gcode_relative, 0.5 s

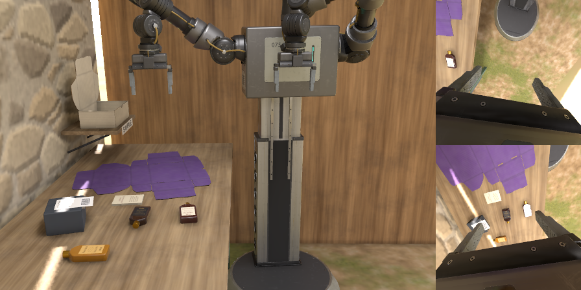R 345 -515 396, 0 0 -100, 0 100 0, 110. L 317 -31 388, 0 0 -100, 0 100 0, 110. Base. Camera 1769 -356 617, -96 4 -28, 5 100 -2

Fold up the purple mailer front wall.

T1 G91 G1 X-1.4 Y-0.8 Z-0.3
T2 G91 G1 X-0.4 Y-0.9 Z0.3
M100 (base) -0.3 0.0 -9.2
